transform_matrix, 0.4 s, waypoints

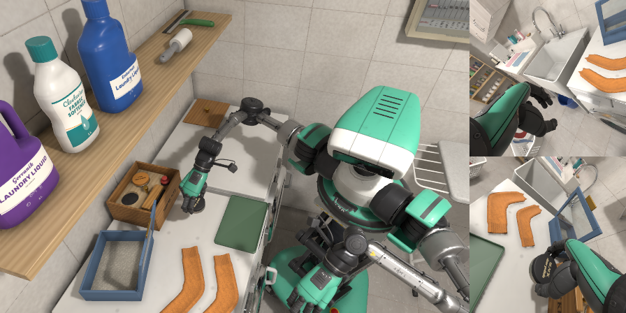R 495 -350 137, 5 -11 -99, 93 36 0, 60, tips 15 8 124, 24 83 126, 6 83 125, -11 43 56, -22 41 51. L 491 135 223, 10 -1 -100, -100 -1 -10, 29, tips 15 -25 125, 23 -69 125, 6 -69 125, -10 -40 67, -21 -39 59. Base. Camera 819 273 1043, -45 -56 -70, -78 63 0
right matrix: -0.359 0.932 0.046 0.495 0.926 0.362 -0.107 -0.350 -0.117 0.004 -0.993 0.137; gripper: 0.060; thumb: 0.015 0.008 0.124; index: 0.024 0.083 0.126; middle: 0.006 0.083 0.125; ring: -0.011 0.043 0.056; little: -0.022 0.041 0.051
left matrix: 0.010 -0.995 0.096 0.491 -1.000 -0.010 -0.005 0.135 0.006 -0.096 -0.995 0.223; gripper: 0.029; thumb: 0.015 -0.025 0.125; index: 0.023 -0.069 0.125; middle: 0.006 -0.069 0.125; ring: -0.010 -0.040 0.067; little: -0.021 -0.039 0.059
base: 0.000 0.000 0.000

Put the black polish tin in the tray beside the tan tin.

right matrix: -0.140 0.990 0.020 0.593 0.982 0.141 -0.123 -0.485 -0.125 0.002 -0.992 0.154; gripper: 0.045; thumb: 0.016 0.020 0.123; index: 0.023 0.077 0.125; middle: 0.006 0.076 0.124; little: -0.021 0.041 0.052
left thumb: 0.015 -0.024 0.125; ring: -0.010 -0.040 0.066
